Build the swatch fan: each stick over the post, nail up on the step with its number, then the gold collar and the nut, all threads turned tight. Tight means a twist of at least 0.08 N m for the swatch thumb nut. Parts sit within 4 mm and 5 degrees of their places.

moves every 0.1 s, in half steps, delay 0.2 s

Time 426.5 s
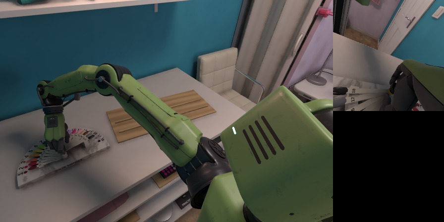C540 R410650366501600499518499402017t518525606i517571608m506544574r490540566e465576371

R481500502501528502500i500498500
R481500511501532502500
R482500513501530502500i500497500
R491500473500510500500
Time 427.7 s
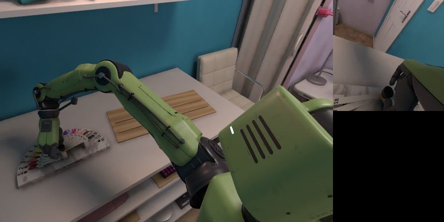C540 R409650361500600499517499402019t516523607i517569608m506544574r490540566e465574371

R518500482496492495500
R506500522499498498500
R495500563504502503500t497503499
R489500545504506503500t497502500
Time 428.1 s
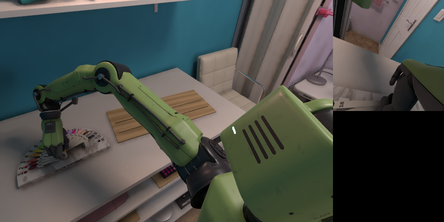C540 R413650361502600497525496403018t521524606i517569608m506544574r490540566e465575371

R488500503504510503500t498500500
R484498485504516503500
R481500489505524502500t499499500
R480502496503526501500
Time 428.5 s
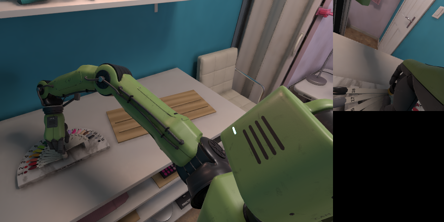C540 R410649365500600499518499402017t518525606i517571608m506544574r490540566e465576372

R481500502503528501500
R482500513501532502500i500497499
R482500513501530502500
R491500473500510500500
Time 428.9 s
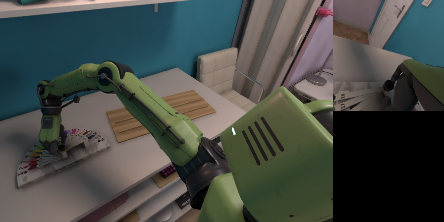C540 R406650366500600501498501400018t517524606i517571608m506544574r490540566e467576374

R504500434500486500500i499500500
R511498453500476500500i500501500
R516498497498478501500
R519500513497478499500
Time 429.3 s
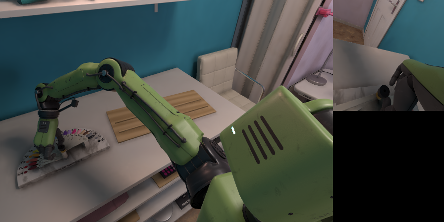C540 R406650359499600501501501400018t515523607i517569607m506544574r490540566e467573372

R521500507496478497500t504501500
R516500501499484498500t505501500
hold
Rt506502499
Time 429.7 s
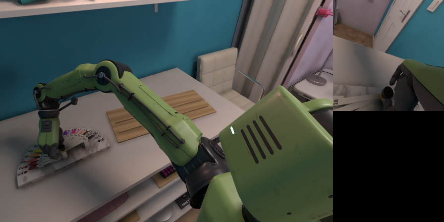C540 R409650361500600500515500401018t514523607i517569607m506544574r490540566e466574371

Rt506502499
R505500497499498498500
R512500497499490498500t506503499
R518500496496482497500
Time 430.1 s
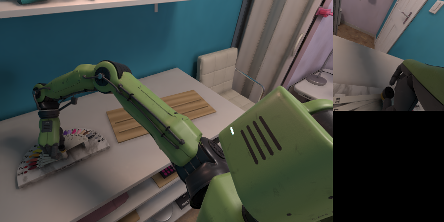C540 R409650361500600500516500401019t515523607i517569607m506544574r490540566e466574371

R522500485496484495500
R523500478496492495500t506504498
R516500497496494497500t505506497
R506500522502494499500t504507497
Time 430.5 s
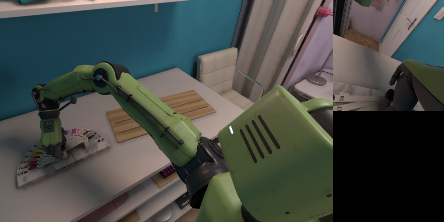C540 R412650360502600497525496403021t518521608i517569607m506544574r490540566e465574370

R490500525505504502500t500504499
R484502512504514503500t497499501
R483502502504520503500t496498501
R486498498504520503500t496497501
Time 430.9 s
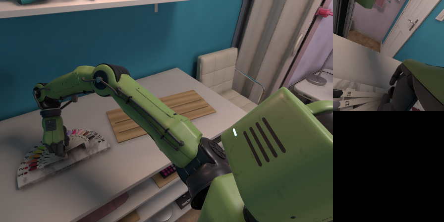C540 R411650363502600498523498403015t521527605i517569607m506544574r490540566e465576371

R490496498504514503500
Re503498501
R498502501e500506500
hold
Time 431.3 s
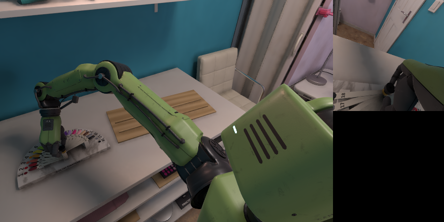C540 R409649363500600501513501401017t517524606i517569607m506544574r490540566e465574371

hold
hold
hold
hold
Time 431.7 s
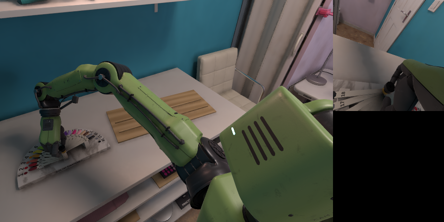C540 R409650363500600500513500401017t517524606i517569607m506544574r490540566e466575371

hold
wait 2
R505500496499486503500
R507500492500470504500
R504500494500464504500
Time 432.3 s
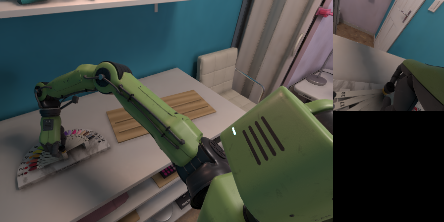C540 R409650363499600500517500401017t517524606i517569607m506544574r490540566e465575371

R500498496500462504500
R501500497501462502500
R499500498502464499500t500504500i500496500
R499500498502478499500t500505500
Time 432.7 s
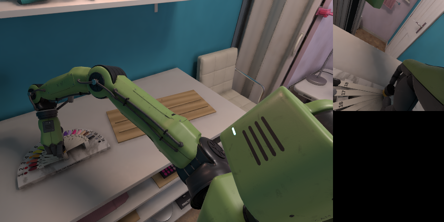C540 R410650362496600500543501410017t517524606i517569607m506544574r490540566e461576366

R500500500500494500500t501504500i501495500
R503498501500502500500t501503500i501495500
R501498502500504500500
R500500500500514500500t500499499i500498499
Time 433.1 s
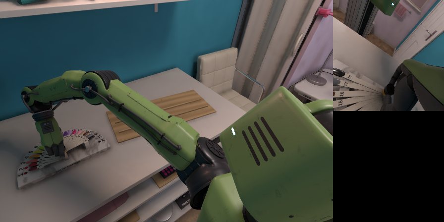C540 R409650362497600500551501414011t517528607i518565608m506544574r490540566e459577363

R500500500498524501500t500505497i501494496m500500497r500501498
R501500502498530501500t501510495i502489494r500500497
R501500502499532498500t501507497i501493496m500500497r500500497
R500498500500532496500t501507498i501492497m500500497r500500497
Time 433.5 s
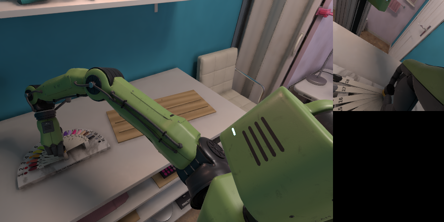C540 R409650362496600500538501408009t517530605i518563607m506544572r490541564e462576367

R500498500499532494500t502508497i501491496m500500497r500500497
R500498500500532491500t502506498i501493498m500500497r500500497
R500498500500530491500t502507497i501492497m500500497r500500497
R500498500499530489500t503508496i502491496m500500497r500501497
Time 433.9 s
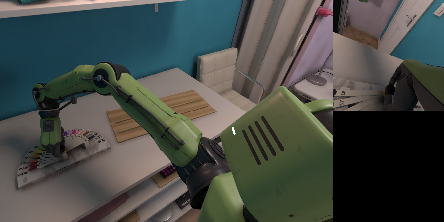C540 R410650362501600500516500401008t516531606i518563607m506544568r490540560e465575371

R500500500499532489500t504509496i502490495m500500497
R500500500499532489500t504512495i502487495m500500497r500501498
R500498500499528489500t505512495r500501499
R500498500499518494500
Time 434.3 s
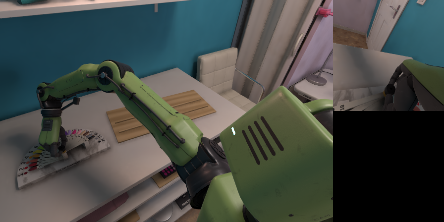C540 R410650362509600499493499400007t515531606i518562607m506544565r490541557e467575373

Ri502487494m500501499r499501499
hold
hold
Rt503506497i501493497
R499500498501498502500t500500499i500499500m500499500r501500501
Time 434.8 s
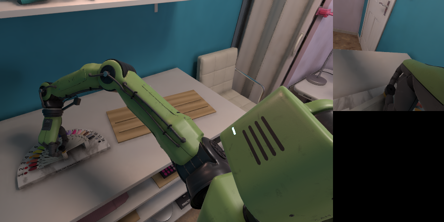C540 R410650362512599497486499401007t514531606i518562608m506545563r489543556e468575374

R499500498501488506500t500498500i500501500
R499500498502478508500t501497500i500502500
R499500498503474510500t501496500i500503499
R499500498501472511500t501494501i499506499m500500503r500499502
R502500499501470511500t502495500m500500506r500499505
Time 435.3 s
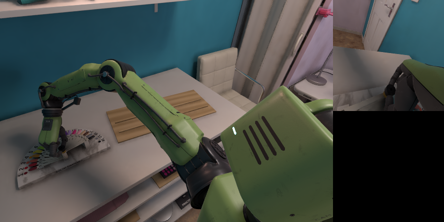C540 R410650362508600499497499400010t513529606i518564608m506544563r490543557e467575373

R500500500501468511500t502498500m500500508r500498506
R500500500500468509500t503500500m500500506r500499506
R501500497499468507500m500500505r500499504
R502498499501468506500r500500503
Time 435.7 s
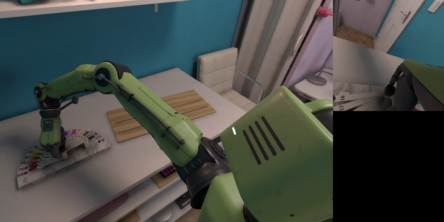C540 R409650362500600500520500402018t515524606i517570607m506544570r490541562e464575370

R500500500500468504500
R500500500501468502500m500500501
R501500497501470497500t500504500i500496501
Rt501505500
